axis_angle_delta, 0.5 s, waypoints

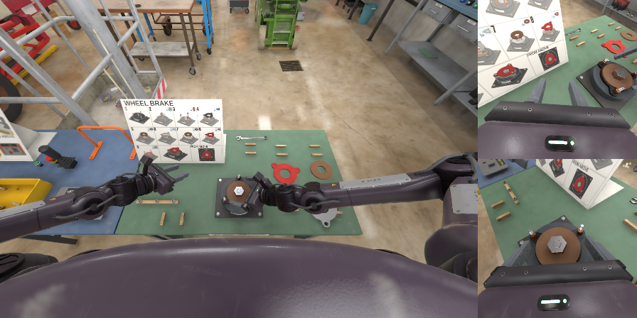R 374 -7 86, 38 66 -65, 86 -50 -1, 110. L 433 228 138, 64 -50 -59, -62 -79 0, 46. Base. Head 0 57. Camera 125 2 707, 54 0 -84, 0 -100 0

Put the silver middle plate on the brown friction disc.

right position: -1.3 -7.0 2.2; rotation: -0.16 0.47 -0.87 17.9; gripper: 9.6
left position: -0.1 -0.1 0.0; rotation: 0.99 -0.02 0.14 0.1
base: 0.0 0.0 0.0
